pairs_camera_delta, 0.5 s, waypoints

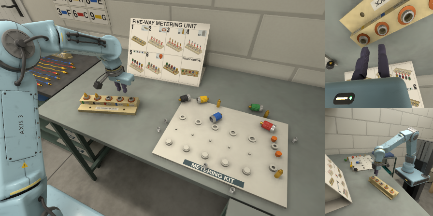R -187 -86 807, 6 67 74, -91 -27 32, 20. Base. Camera 599, -5 -71 -70

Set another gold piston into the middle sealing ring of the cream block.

position x=+189 y=+8 z=-25 rotation rx=+2.7 ry=+1.4 rz=-1.4 | base forward=+0 left=+0 turn_left=+0.0
